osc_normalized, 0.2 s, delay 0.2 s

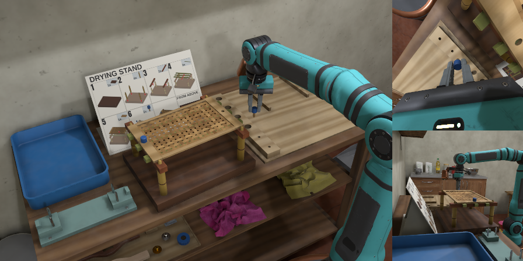R 575 -22 171, 1 -1 -100, 52 86 0, 18. Base. Camera -347 675 975, 70 -35 -62, -48 -88 -4

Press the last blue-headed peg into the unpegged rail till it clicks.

[0.060, 0.217, 0.145, 0.000, 0.000, 0.000, 0.99, 0.000, 0.000, 0.000]
